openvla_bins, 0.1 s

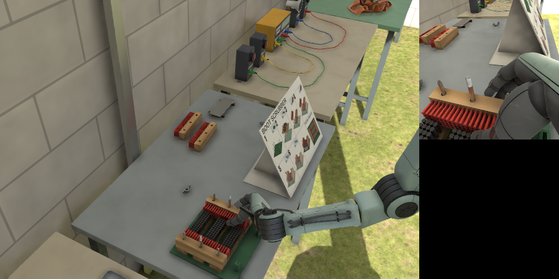R 89 249 1376, -56 40 72, 48 -55 68, 59, tips 19 17 149, 27 96 150, 5 96 150, -17 95 146. Base. Camera 1942, 1 -78 -63

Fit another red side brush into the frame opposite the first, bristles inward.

128 128 128 128 128 128 150 128 129 128 128 127 128 128 127 128 128 127 128 128 128 128
